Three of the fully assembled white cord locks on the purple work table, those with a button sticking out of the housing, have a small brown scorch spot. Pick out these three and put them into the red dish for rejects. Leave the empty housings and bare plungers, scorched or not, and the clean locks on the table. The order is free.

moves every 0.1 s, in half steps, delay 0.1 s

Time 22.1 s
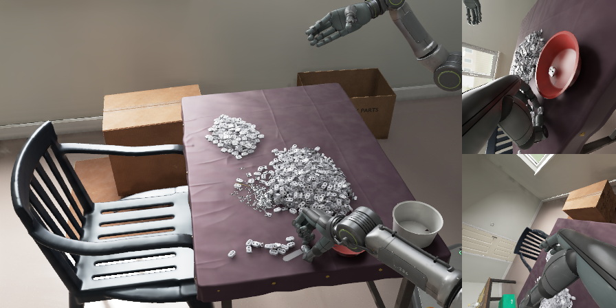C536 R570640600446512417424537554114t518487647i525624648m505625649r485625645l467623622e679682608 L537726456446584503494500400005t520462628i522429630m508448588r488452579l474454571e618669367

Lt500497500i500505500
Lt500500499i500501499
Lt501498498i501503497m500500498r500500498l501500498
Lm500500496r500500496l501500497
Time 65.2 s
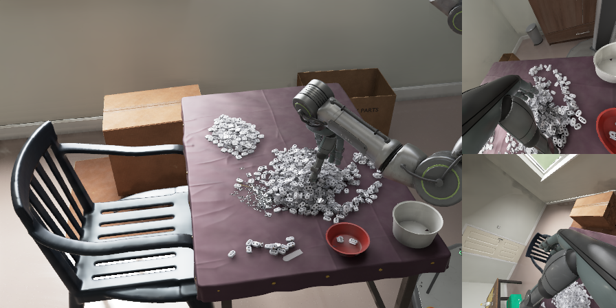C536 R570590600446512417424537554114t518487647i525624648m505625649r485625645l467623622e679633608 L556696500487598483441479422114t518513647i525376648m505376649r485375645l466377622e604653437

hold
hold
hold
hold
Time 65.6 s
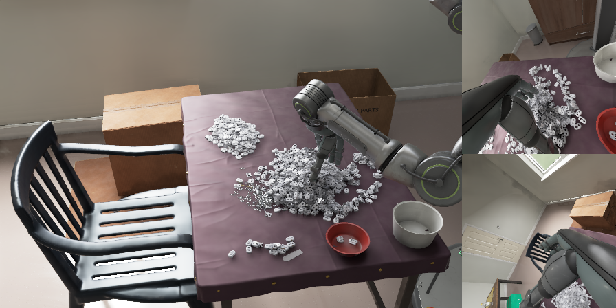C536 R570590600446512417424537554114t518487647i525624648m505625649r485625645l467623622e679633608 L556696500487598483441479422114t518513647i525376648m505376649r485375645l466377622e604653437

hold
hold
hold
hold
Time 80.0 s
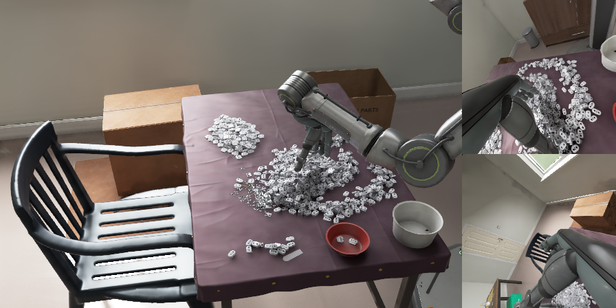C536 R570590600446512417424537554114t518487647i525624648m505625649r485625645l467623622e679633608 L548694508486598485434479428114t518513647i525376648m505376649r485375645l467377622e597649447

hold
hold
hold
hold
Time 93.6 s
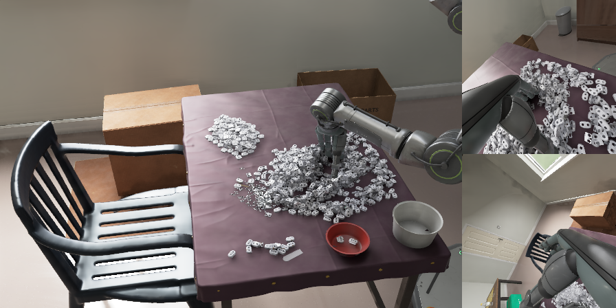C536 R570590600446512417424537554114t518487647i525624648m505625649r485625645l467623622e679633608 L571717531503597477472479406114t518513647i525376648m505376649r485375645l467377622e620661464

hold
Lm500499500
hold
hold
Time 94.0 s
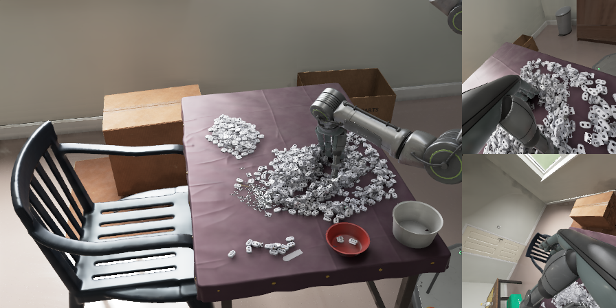C536 R570590600446512417424537554114t518487647i525624648m505625649r485625645l467623622e679633608 L571717531503597477472479406114t518513647i525376648m505375649r485375645l467377622e620661464

hold
hold
hold
hold
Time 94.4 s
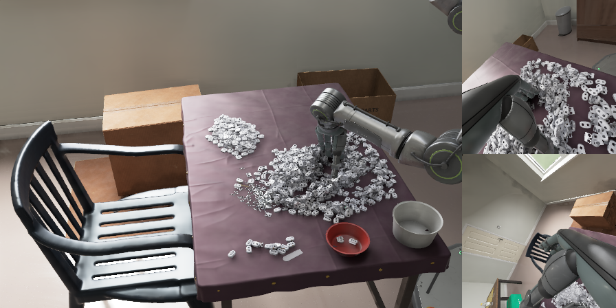C536 R570590600446512417424537554114t518487647i525624648m505625649r485625645l467623622e679633608 L571717531503597477472479406114t518513647i525376648m505375649r485375645l467377622e620661464

hold
hold
hold
hold
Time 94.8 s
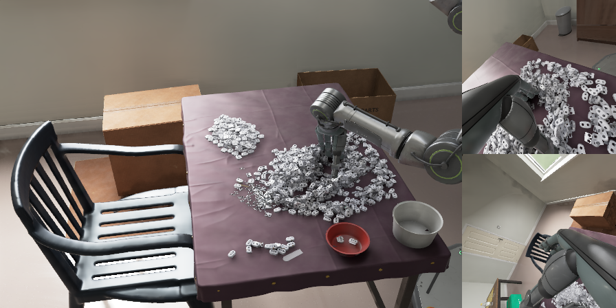C536 R570590600446512417424537554114t518487647i525624648m505625649r485625645l467623622e679633608 L571717531503597477472479406114t518513647i525376648m505375649r485375645l467377622e620661464

hold
hold
Lm499499499
hold
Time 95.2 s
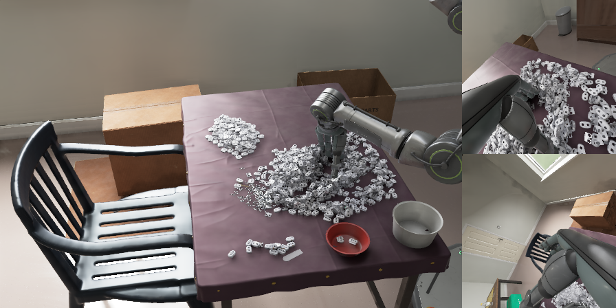C536 R570590600446512417424537554114t518487647i525624648m505625649r485625645l467623622e679633608 L571717531503597477472479406114t518513647i525376648m505375649r485375645l467377622e620661464

hold
hold
hold
hold
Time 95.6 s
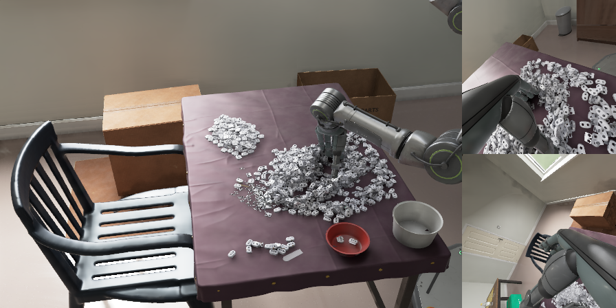C536 R570590600446512417424537554114t518487647i525624648m505625649r485625645l467623622e679633608 L571717531503597477472479406114t518513647i525376648m504375648r485375645l467377622e620661464

Lm501500501
hold
hold
hold
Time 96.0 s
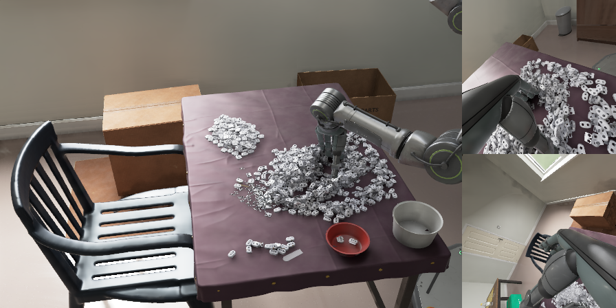C536 R570590600446512417424537554114t518487647i525624648m505625649r485625645l467623622e679633608 L571717531503597477472479406114t518513647i525376648m505376649r485375645l467377622e620661464

Lm500499500
hold
hold
hold
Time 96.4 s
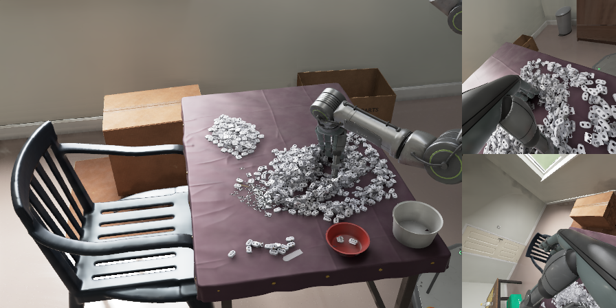C536 R570590600446512417424537554114t518487647i525624648m505625649r485625645l467623622e679633608 L571717531503597477472479406114t518513647i525376648m505375649r485375645l467377622e620661464

hold
hold
hold
hold
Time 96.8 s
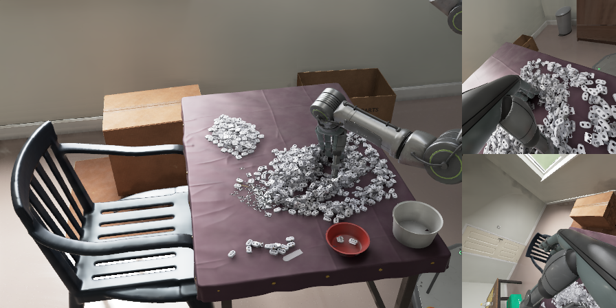C536 R570590600446512417424537554114t518487647i525624648m505625649r485625645l467623622e679633608 L571717531503597477472479406114t518513647i525376648m505375649r485375645l467377622e620661464

hold
Lm500499499
hold
hold
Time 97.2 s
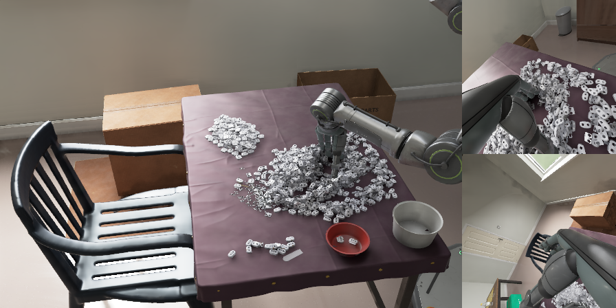C536 R570590600446512417424537554114t518487647i525624648m505625649r485625645l467623622e679633608 L571717531503597477472479406114t518513647i525376648m505375649r485375645l467377622e620661464

hold
hold
Lm499500500
hold
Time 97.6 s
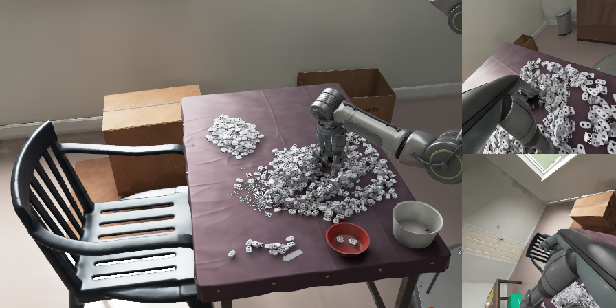C536 R570590600446512417424537554114t518487647i525624648m505625649r485625645l467623622e679633608 L571717531503597477472479406114t518513647i525376648m505375649r485375645l467377622e620661464

hold
hold
Lm500500501
hold
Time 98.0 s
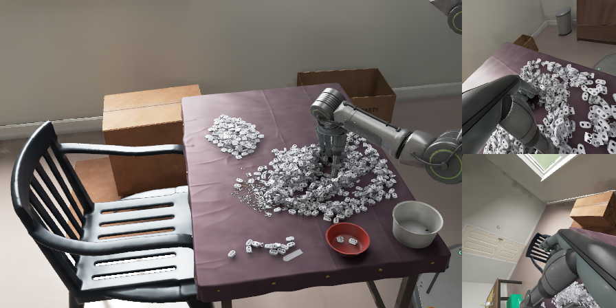C536 R570590600446512417424537554114t518487647i525624648m505625649r485625645l467623622e679633608 L571717531503597477472479406114t518513647i525376648m504375649r485375645l467377622e620661464

hold
hold
Lm501499500
hold
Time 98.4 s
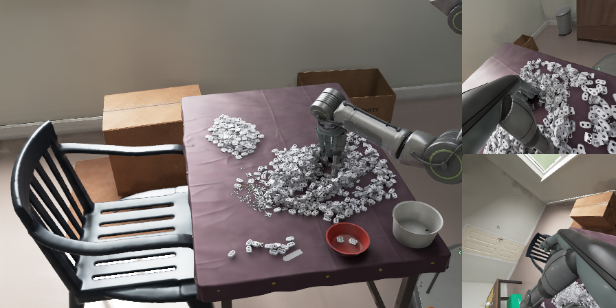C536 R570590600446512417424537554114t518487647i525624648m505625649r485625645l467623622e679633608 L571717531503597477472479406114t518513647i525376648m505375650r485375645l467377622e620661464

hold
Lm500500499
hold
hold
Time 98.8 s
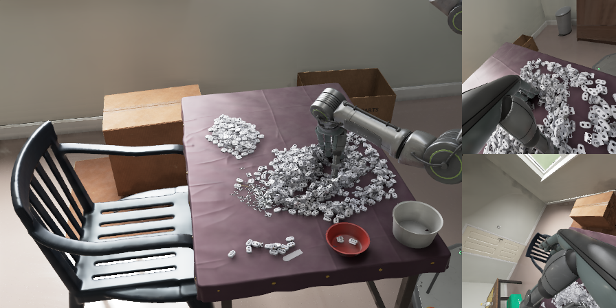C536 R570590600446512417424537554114t518487647i525624648m505625649r485625645l467623622e679633608 L571717531503597477472479406114t518513647i525376648m505376649r485375645l467377622e620661464

hold
hold
hold
hold
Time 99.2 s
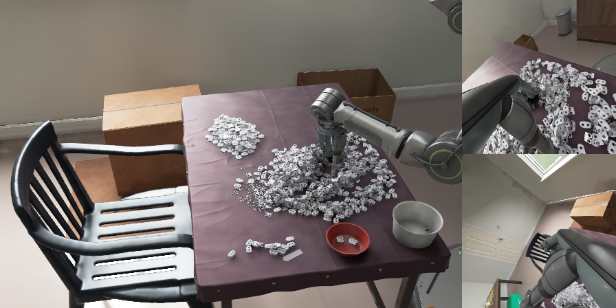C536 R570590600446512417424537554114t518487647i525624648m505625649r485625645l467623622e679633608 L571717531503597477472479406114t518513647i525376648m505376649r485375645l467377622e620661464

hold
hold
hold
hold
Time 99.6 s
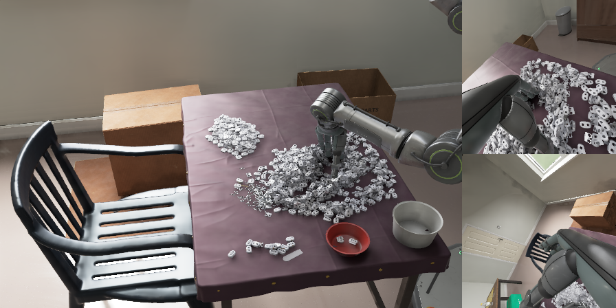C536 R570590600446512417424537554114t518487647i525624648m505625649r485625645l467623622e679633608 L571717531503597477472479406114t518513647i525376648m505376649r485375645l467377622e620661464

hold
hold
hold
hold
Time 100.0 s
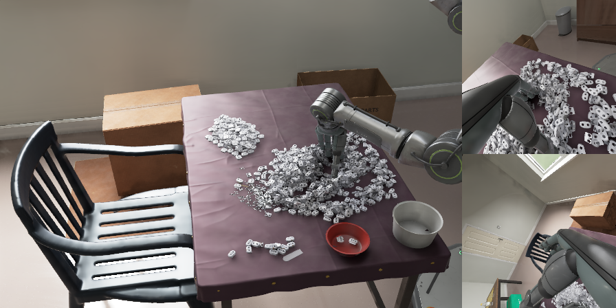C536 R570590600446512417424537554114t518487647i525624648m505625649r485625645l467623622e679633608 L571717531503597477472479406114t518513647i525376648m505376649r485375645l467377622e620661464

hold
hold
hold
hold
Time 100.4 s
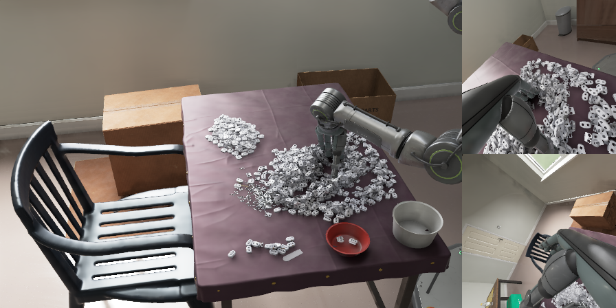C536 R570590600446512417424537554114t518487647i525624648m505625649r485625645l467623622e679633608 L571717531503597477472479406114t518513647i525376648m505376649r485375645l467377622e620661464

L506498522502490501500
L508498546502480501500
L509496565502472501500
L508496569499472502500
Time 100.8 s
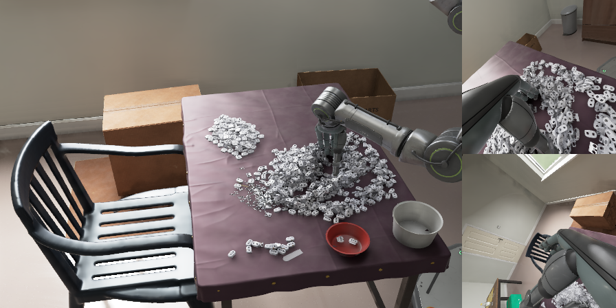C536 R570590600446512417424537554114t518487647i525624648m505625649r485625645l467623622e679633608 L572717537505597478480479404114t518513647i525376648m505376649r485375645l467377622e622661468

L506496568499474502500
L502498567499478502500
L497498565502482501500m499499501
L490498566502484501500
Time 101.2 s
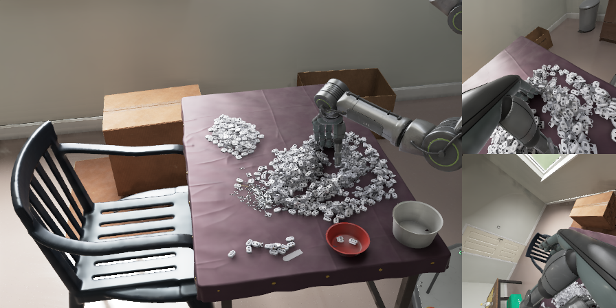C536 R570590600446512417424537554114t518487647i525624648m505625649r485625645l467623622e679633608 L572717549508597478494479402114t518513647i525376648m505375649r485375645l467377622e623659476

L486496565502486501500
L484496564500488500500
L482496564501490502500m500500499
L481496563501492502500
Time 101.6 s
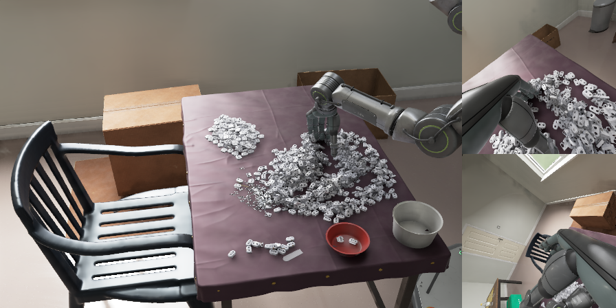C536 R570590600446512417424537554114t518487647i525624648m505625649r485625645l467623622e679633608 L569717560510597479501479402114t518513647i525376648m504375650r485375645l467377622e619654485

L479496563501494502500
L477494562502494501500
L475494562
L475494562
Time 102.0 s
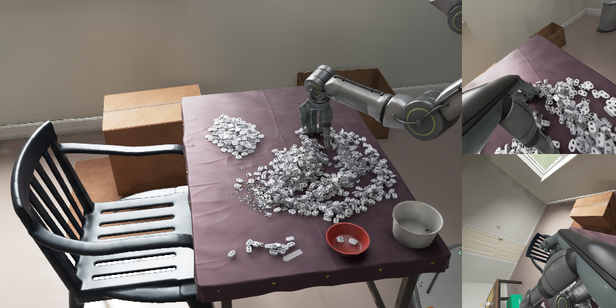C536 R570590600446512417424537554114t518487647i525624648m505625649r485625645l467623622e679633608 L565717571510597480505479402114t518513647i525376648m504375649r485375645l467377622e613648493

L473494561
L473492559
L478484548
L485470533
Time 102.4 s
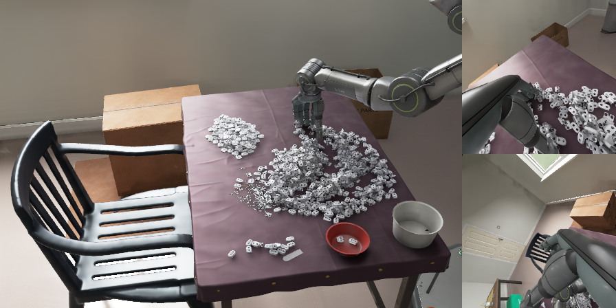C536 R570590600446512417424537554114t518487647i525624648m505625649r485625645l467623622e679633608 L560716581510597480505479402114t518513647i525376648m504375649r485375645l467377622e605637504

L495456505
L500442477
L499430444501508502500
L491422421501518504500
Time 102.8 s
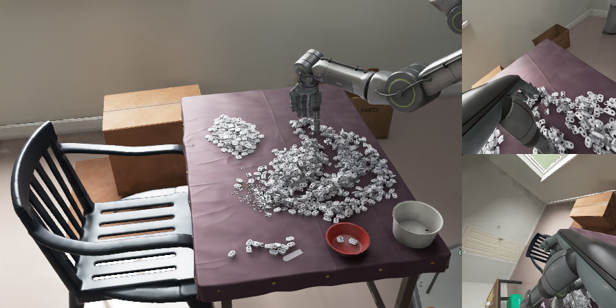C536 R570590601446512417424537554114t518487647i525624648m505625649r485625645l467623622e679633608 L559707580509598480505480402114t518513647i525376648m504375649r485375645l467377622e606640500

L481426403500530506500
L474438397498536508500
L467450393498540508500
L465460395498540508500
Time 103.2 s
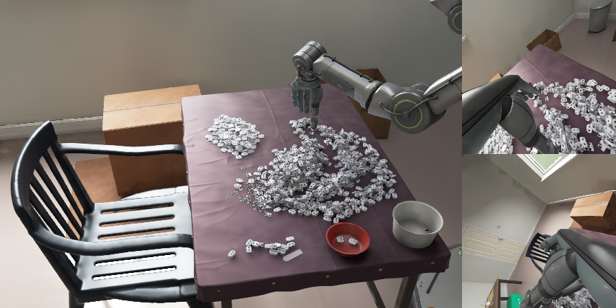C536 R570590600446512417424537554114t518487647i525624648m505625649r485625645l467623622e679633608 L555696563500598480487480403114t518513647i525376648m504375649r485375645l467377622e605646488

L466468397498534506500
L470478407499526504500
L477486427499516502500
L485494450
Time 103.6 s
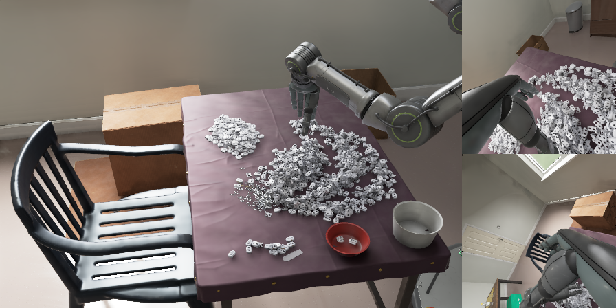C536 R570590600446512417424537554114t518487647i525624648m505625649r485625645l467623622e679633608 L549692548493598481472480406114t518513647i525376648m504375649r485375645l467377622e600647477

hold
L501498490
hold
hold
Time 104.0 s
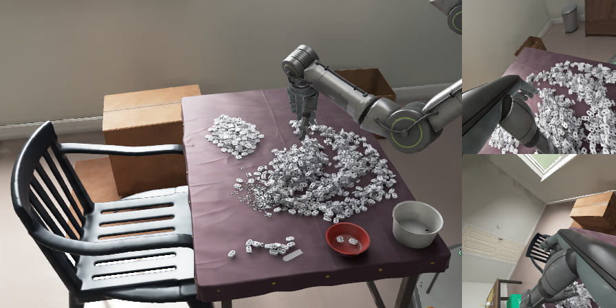C536 R570590600446512417424537554114t518487647i525624648m505625649r485625645l467623622e679633608 L548692545493598481471480407114t518513647i525376648m504375649r485375645l467377622e599647475

hold
hold
hold
hold
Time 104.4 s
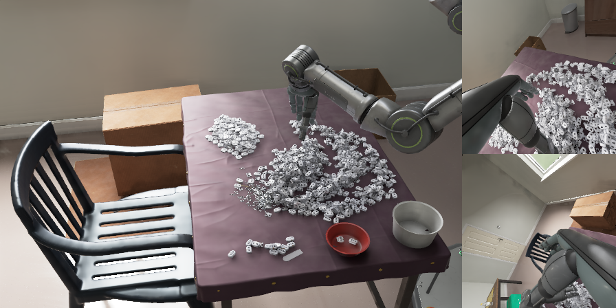C536 R570590600446512417424537554114t518487647i525624648m505625649r485625645l467623622e679633608 L548692545493598480471479407114t518513647i525376648m504375649r485375645l467377622e599647475

hold
hold
hold
hold
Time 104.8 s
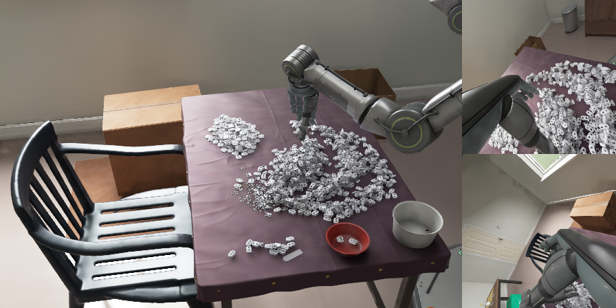C536 R570590600446512417424537554114t518487647i525624648m505625649r485625645l467623622e679633608 L548692545493598480471479407114t518513647i525376648m504375649r485375645l467377622e599647475

hold
hold
hold
hold
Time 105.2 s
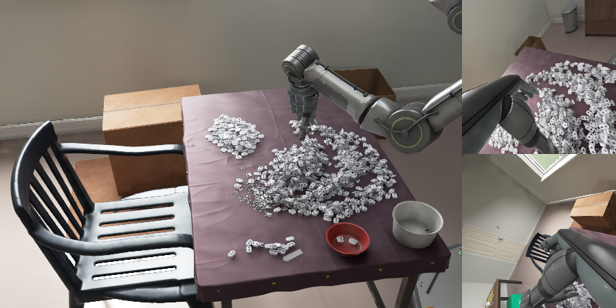C536 R570590600446512417424537554114t518487647i525624648m505625649r485625645l467623622e679633608 L548692545493598480471479407114t518513647i525376648m504375649r485375645l467377622e599647475

hold
hold
hold
hold
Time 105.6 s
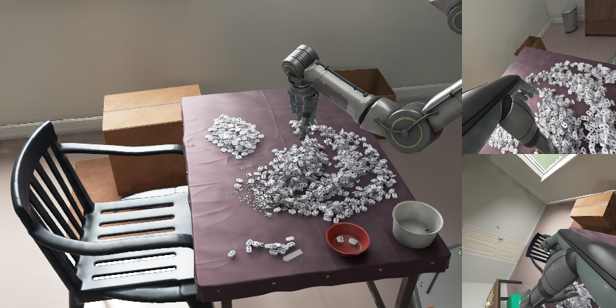C536 R570590600446512417424537554114t518487647i525624648m505625649r485625645l467623622e679633608 L548692545493598480471479407114t518513647i525376648m504375649r485375645l467377622e599647475

hold
hold
hold
hold
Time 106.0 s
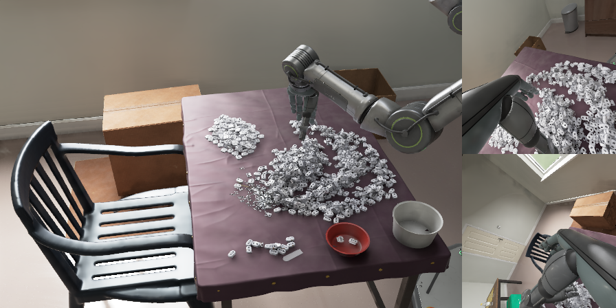C536 R570590600446512417424537554114t518487647i525624648m505625649r485625645l467623622e679633608 L548692545493598480471479407114t518513647i525376648m504375649r485375645l467377622e599647475

hold
hold
hold
hold
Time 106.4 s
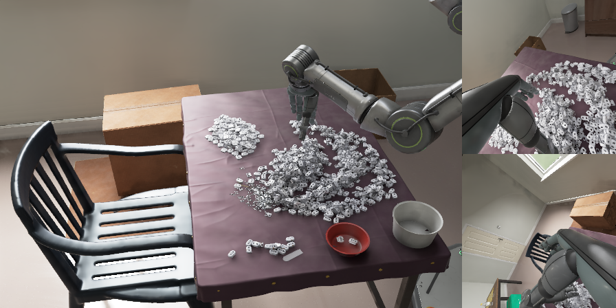C536 R570590600446512417424537554114t518487647i525624648m505625649r485625645l467623622e679633608 L548692545493598480471479407114t518513647i525376648m504375649r485375645l467377622e599647475

hold
hold
hold
hold
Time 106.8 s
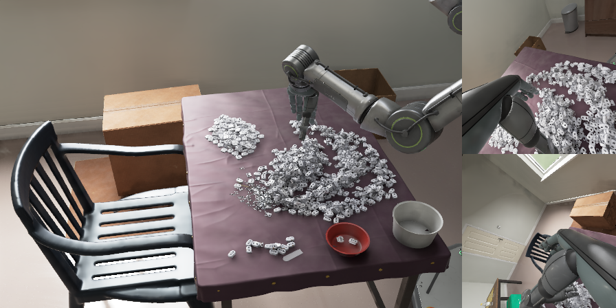C536 R570590600446512417424537554114t518487647i525624648m505625649r485625645l467623622e679633608 L548692545493598480471479407114t518513647i525376648m504375649r485375645l467377622e599647475

hold
hold
hold
hold
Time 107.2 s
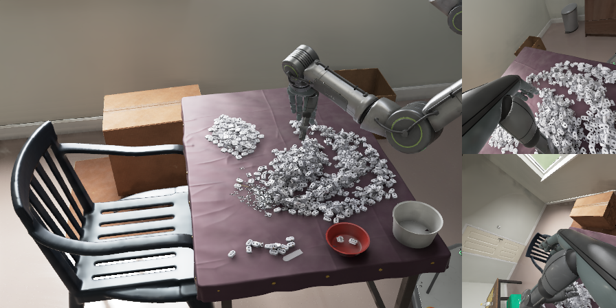C536 R570590600446512417424537554114t518487647i525624648m505625649r485625645l467623622e679633608 L548692545493598480471479407114t518513647i525376648m504375649r485375645l467377622e599647475

hold
hold
hold
hold
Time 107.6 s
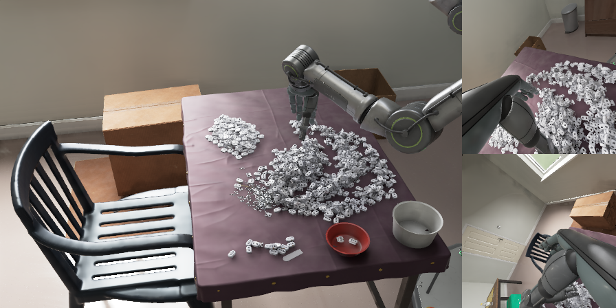C536 R570590600446512417424537554114t518487647i525624648m505625649r485625645l467623622e679633608 L548692545493598480471479407114t518513647i525376648m504375649r485375645l467377622e599647475

hold
hold
hold
hold
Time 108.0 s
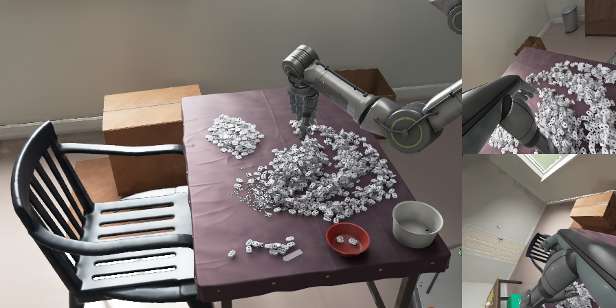C536 R570590600446512417424537554114t518487647i525624648m505625649r485625645l467623622e679633608 L548692545493598480471479407114t518513647i525376648m504375649r485375645l467377622e599647475

hold
hold
hold
hold
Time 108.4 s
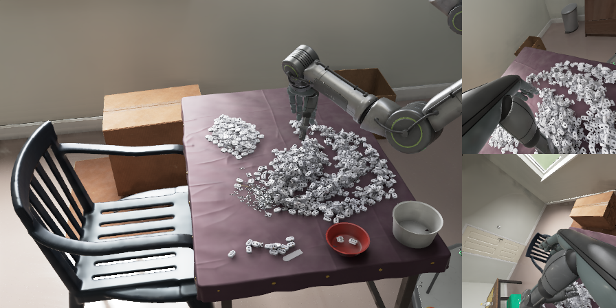C536 R570590600446512417424537554114t518487647i525624648m505625649r485625645l467623622e679633608 L548692545493598480471479407114t518513647i525376648m504375649r485375645l467377622e599647475

hold
hold
hold
hold
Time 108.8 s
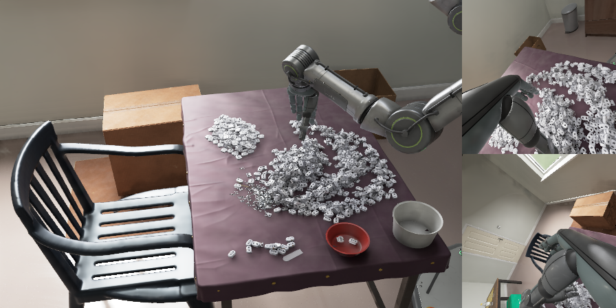C536 R570590600446512417424537554114t518487647i525624648m505625649r485625645l467623622e679633608 L548692545493598480471479407114t518513647i525376648m504375649r485375645l467377622e599647475

hold
hold
hold
hold
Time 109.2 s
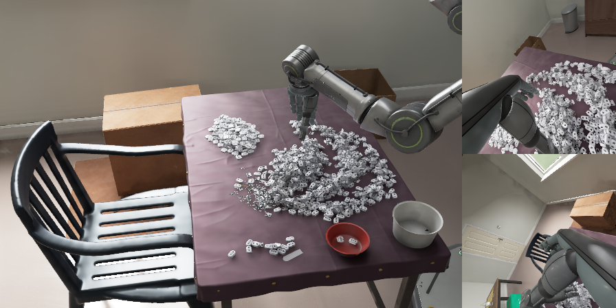C536 R570590600446512417424537554114t518487647i525624648m505625649r485625645l467623622e679633608 L548692545493598480471479407114t518513647i525376648m504375649r485375645l467377622e599647475

hold
hold
hold
hold
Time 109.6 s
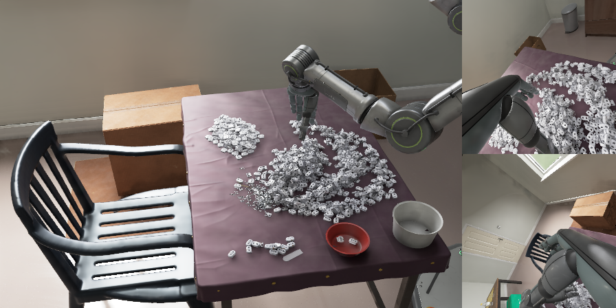C536 R570590600446512417424537554114t518487647i525624648m505625649r485625645l467623622e679633608 L548692545493598480471479407114t518513647i525376648m504375649r485375645l467377622e599647475

hold
hold
hold
hold
